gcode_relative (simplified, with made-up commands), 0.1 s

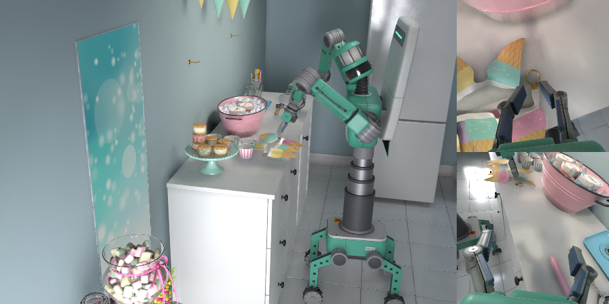R 332 -491 132, 49 66 -57, 83 -56 7, 116. L 451 -110 47, 40 -13 -91, -30 -95 0, 28. Base. Camera 287 2689 1016, 15 -92 -36, -99 -16 0

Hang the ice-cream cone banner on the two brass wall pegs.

T2 G91 G1 X2.0 Y-0.2 Z-8.7
